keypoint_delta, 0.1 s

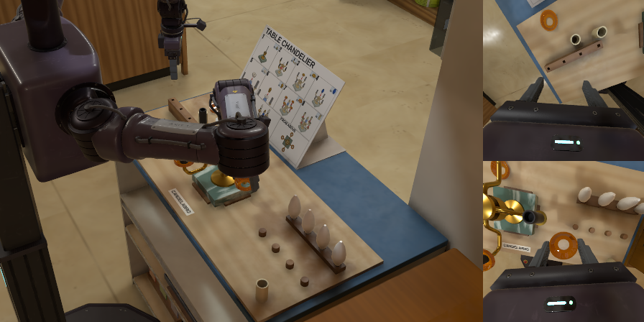R 20 1034 1215, 15 98 15, 72 0 -69, 55. L -197 1014 1728, 0 100 0, 1 0 -100, 78. Base. Camera 2022, 1 62 78, 100 -1 0

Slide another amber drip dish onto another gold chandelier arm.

R504455528503499492493499511 L500500500 B500500500
